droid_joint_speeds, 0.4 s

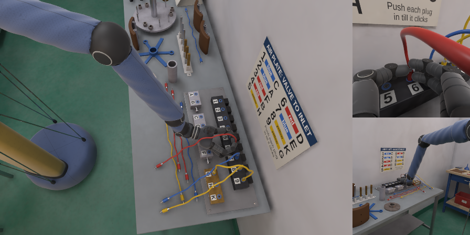R joints -21 83 -67 64 -5 -63 -85, 28 -1267 71, -8 -99 -12, -100 9 -4, 0, tips 0 -15 159, 15 4 161, -15 12 161. Torso joints 899. Base. Camera -386 -1089 1041, 46 11 -88, 20 -98 -1

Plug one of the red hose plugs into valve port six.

[0.00, -0.01, 0.00, 0.00, 0.01, -0.02, 0.00, 0.99, 0.000, -0.051, 0.028, 0.000, 0.064, 0.020, 0.000, 0.050, 0.019, 0.001, 0.000, 0.000, 0.000]
